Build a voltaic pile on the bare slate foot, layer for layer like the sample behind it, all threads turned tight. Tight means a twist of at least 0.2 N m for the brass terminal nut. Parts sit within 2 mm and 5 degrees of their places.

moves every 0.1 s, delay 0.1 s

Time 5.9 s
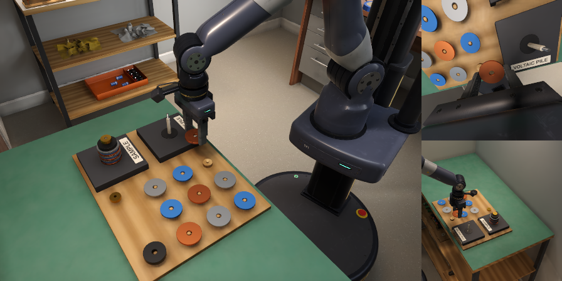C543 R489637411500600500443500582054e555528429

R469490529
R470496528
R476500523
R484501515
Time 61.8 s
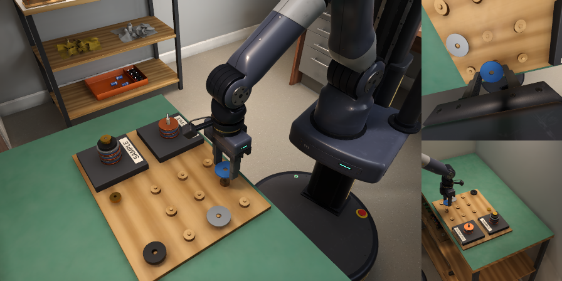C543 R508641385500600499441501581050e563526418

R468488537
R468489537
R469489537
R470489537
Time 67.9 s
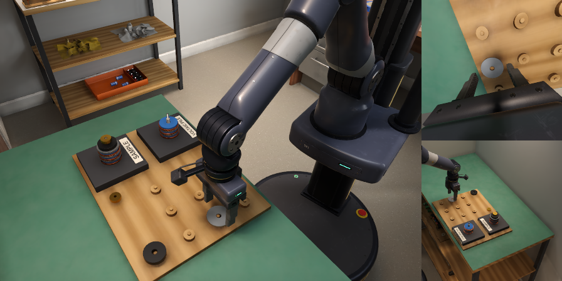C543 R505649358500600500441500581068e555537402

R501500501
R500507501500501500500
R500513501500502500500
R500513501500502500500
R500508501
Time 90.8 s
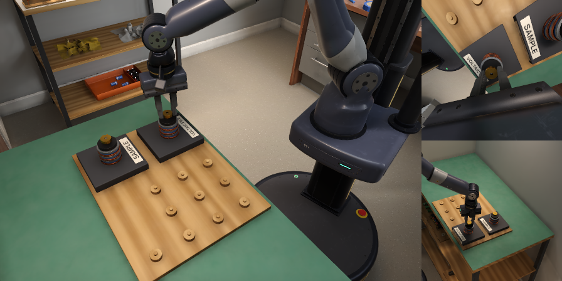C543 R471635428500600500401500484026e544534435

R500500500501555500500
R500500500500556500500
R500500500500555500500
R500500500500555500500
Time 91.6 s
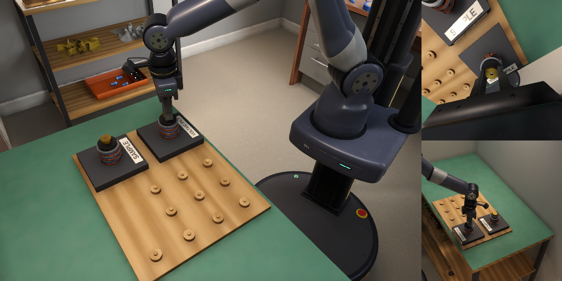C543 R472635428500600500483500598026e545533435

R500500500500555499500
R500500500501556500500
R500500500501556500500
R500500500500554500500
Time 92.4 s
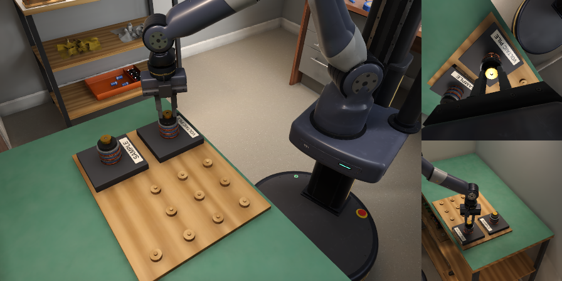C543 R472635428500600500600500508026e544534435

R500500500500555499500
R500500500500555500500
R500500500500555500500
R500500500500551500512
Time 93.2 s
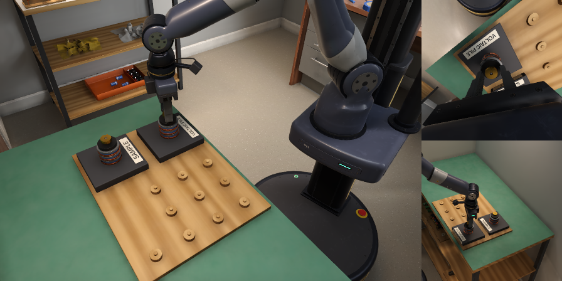C543 R471635428500600500531500405038e544534435

R501499500500477500500
R501500501500456500500
R501500501500446500500
R501499500500446500500
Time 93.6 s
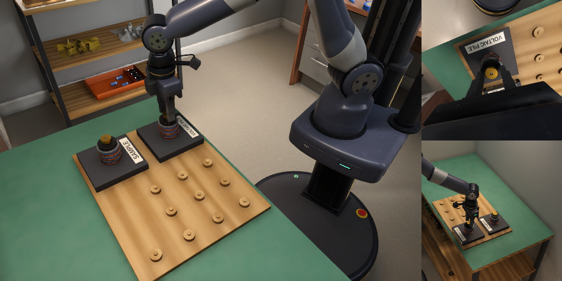C543 R471635428500600500562500421038e544534435

R501499500500444500500
R500499500499444500500
R500500500499444500500
R501500500499446501500
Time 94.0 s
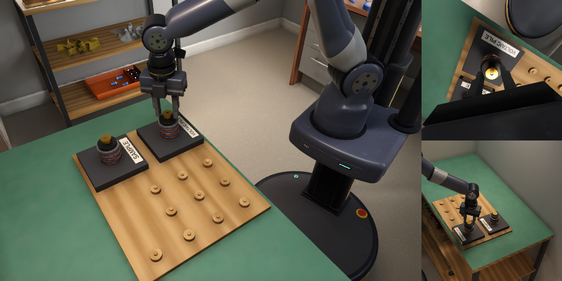C543 R471635428500600500600500493038e544534435

R501500500500445501500
R501499501500444500500
R501499500500444500500
R500499500500444500500
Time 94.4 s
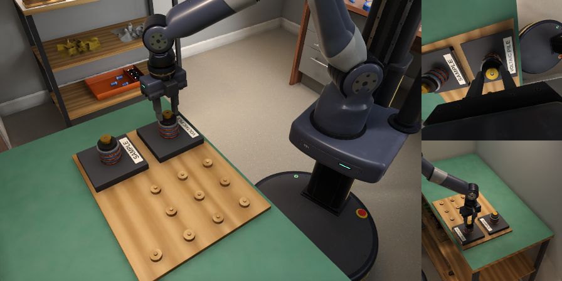C543 R471635428500600500565500576038e544534435

R500500500500445500500
R501500500499446500500
R501499501499445500500
R501499501500444500500
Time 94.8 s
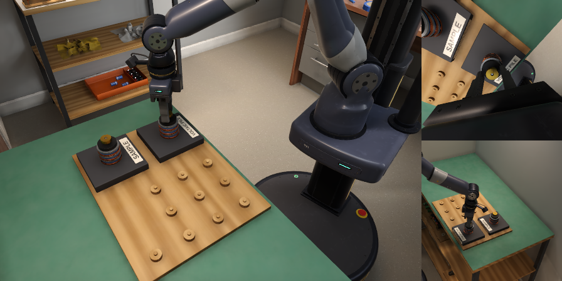C543 R471636428500600500498500600038e544534435

R500500500500445500500
R500500500500445500500
R501499500500445501500
R501499500499445501500
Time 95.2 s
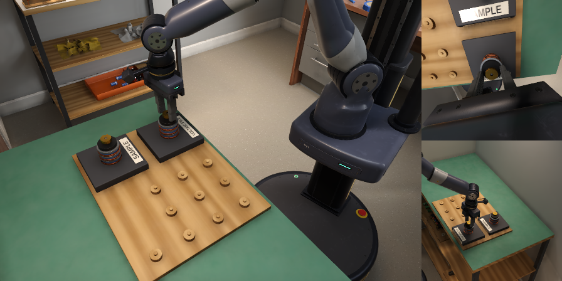C543 R471636428500600500425500566038e544534435

R501499500499444500500
R500500500500445500500
R500500500500445500500
R501500500500445500500
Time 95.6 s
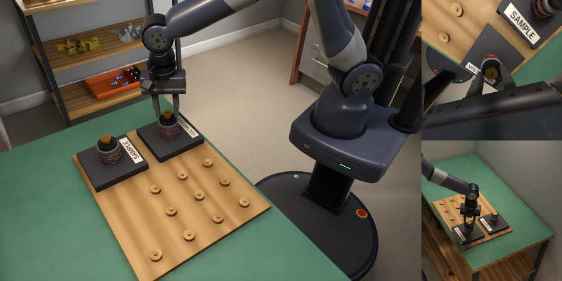C543 R471635428500600500401500488038e544534435

R501499501500444501500
R501499500499445501500
R501499500499445500500
R500500500500449500500
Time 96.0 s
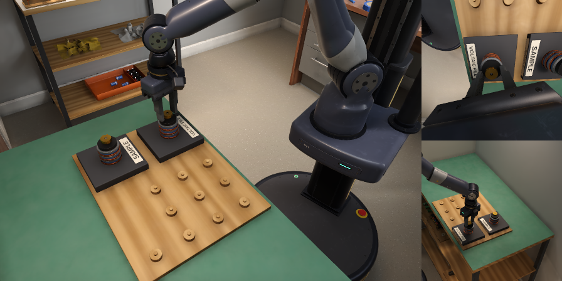C543 R471635428500600500442500419038e544534435

R500500500500468500500
hold
R501499501500498500500
R501499501500500500474
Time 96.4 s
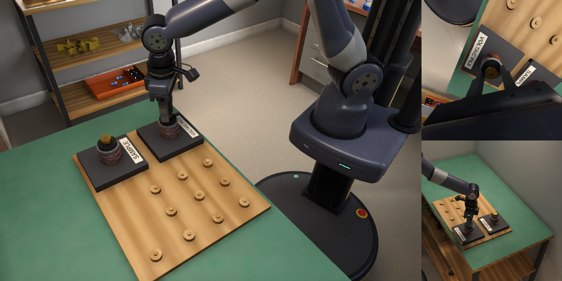C543 R471636428500600500487500401038e544534435

hold
hold
hold
hold
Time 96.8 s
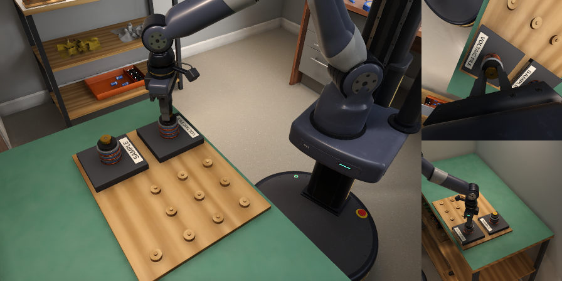C543 R471635428500600500488500401027e544534435

hold
R500500500500523501500
R500500500500546500500
R500500500500555500500
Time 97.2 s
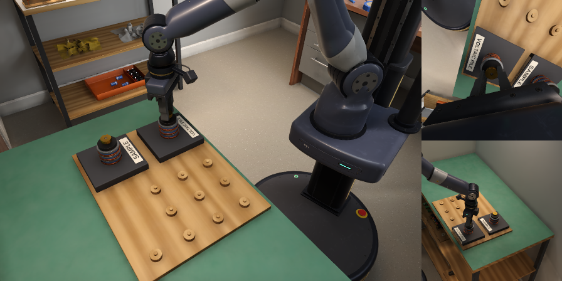C543 R471635428500600500465500406027e544534435

R500500500501556500500
R500500500501556500500
R500500500500555500500
R500500500500555500500
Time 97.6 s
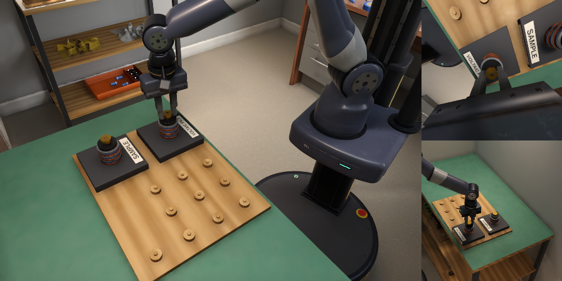C543 R471635428500600500407500464027e544534435

R500500500500555500500
R500500500500555500500
R500500500500556499500
R500500500500556499500
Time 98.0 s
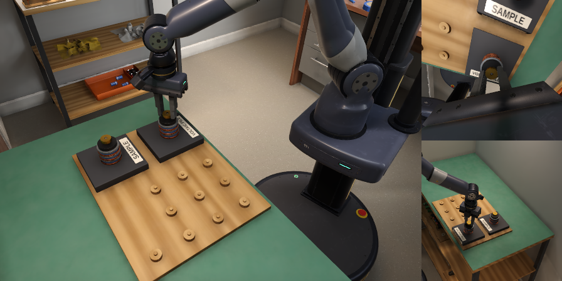C543 R472635428500600500410500544027e544534435

R500500500500555500500
R500500500500555500500
R500500500500556500500
R500500500501555500500
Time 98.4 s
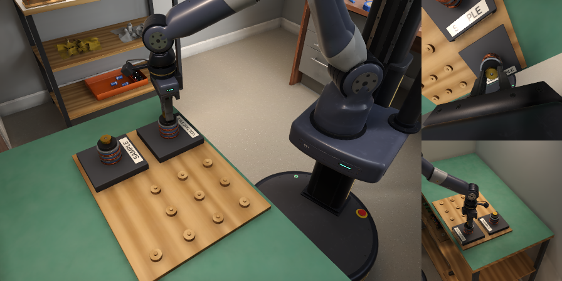C543 R472636428500600500472500596027e544534435

R500500500501555500500
R500500500500555500500
R500500500500555500500
R500500500500555500500
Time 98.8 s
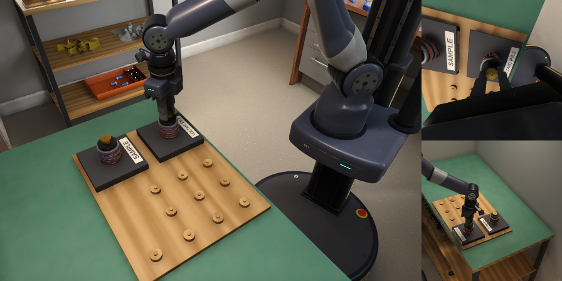C543 R472636428500600500552500585027e544534435

R500500500500555499500
R500500500500555499500
R500500500501555500500
R500500500501555500500
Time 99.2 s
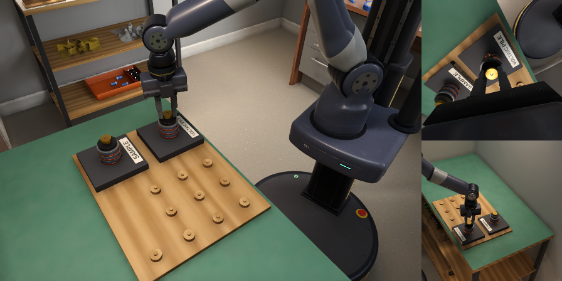C543 R471636428500600500598500519027e544534435

R500500500500556500500
R500500500500556500500
R500500500500556500500
R500500500500555500500
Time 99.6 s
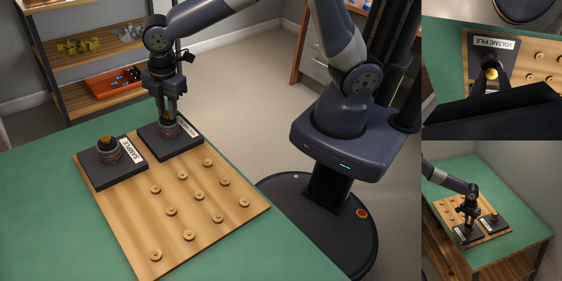C543 R471636428500600500579500439027e544534435

R500500500500551500511
R500500500500532500500
R501499500500512500500
R501499500
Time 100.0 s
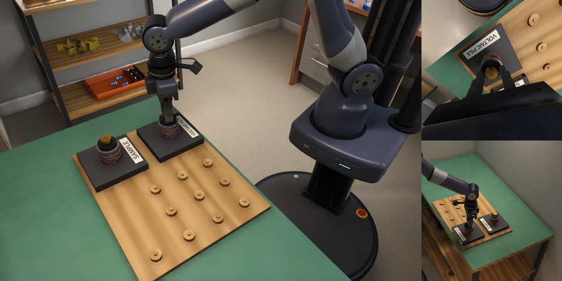C543 R471636428500600500531500405038e544534435

R501499500500496500500
R501500500500476500500
R501500500500456500500
R500500500500446500500
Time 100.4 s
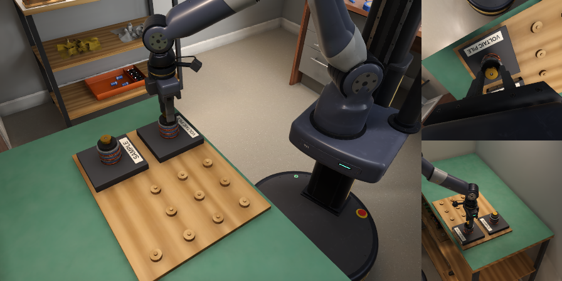C543 R471636428500600500553500415038e544534435

R500499500500445500500
R501499501500444500500
R501499501499445500500
R500500500499446500500
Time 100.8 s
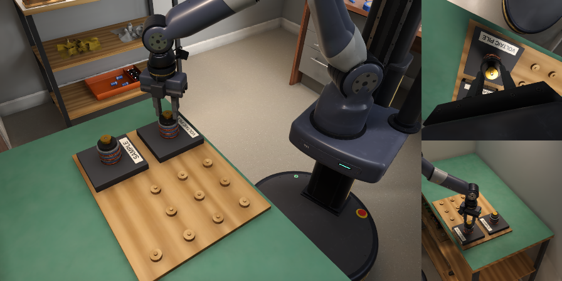C543 R471636428500600500598500482038e544534435

R500500500500445500500
R501499500500445500500
R501499500499444500500
R501500500499445500500
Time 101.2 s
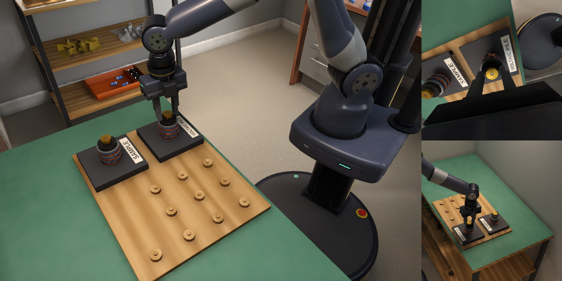C543 R471636428500600500579500561038e544534435

R500500500500445501500
R500499500500444501500
R501499500500445500500
R501500501500446500500
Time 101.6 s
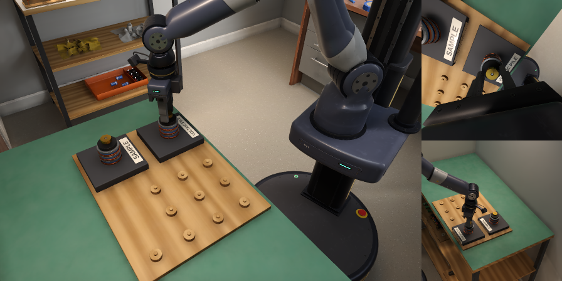C543 R471636428500600500509500600038e544534435

R501500500500444500500
R501499500499444500500
R500499500499445500500
R500499501500445500500
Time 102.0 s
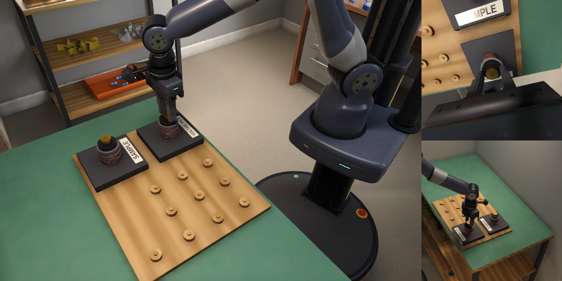C543 R471636428500600499432500573038e544534435

R501500500500445500500
R501500500500446501500
R501500500500445501500
R501499500500445500500
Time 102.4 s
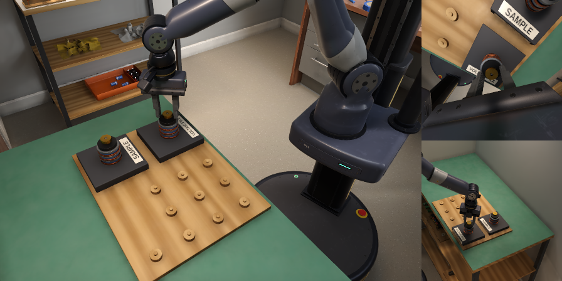C543 R471636428500600500400500499038e544534435

R500499500500444500500
R500499500499445500500
R501500501499445500500
R501500501500445500500
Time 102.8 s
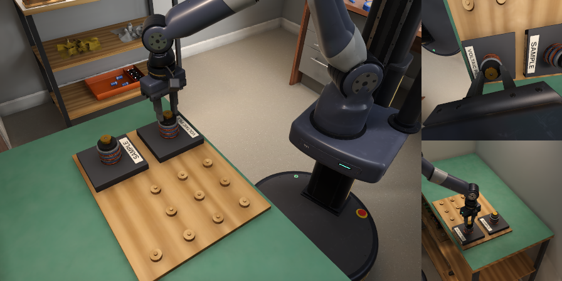C543 R471636428500600500434500425038e544534435

R500499500500449501500
R500499500500468501500
R501500500500488500500
R501500500
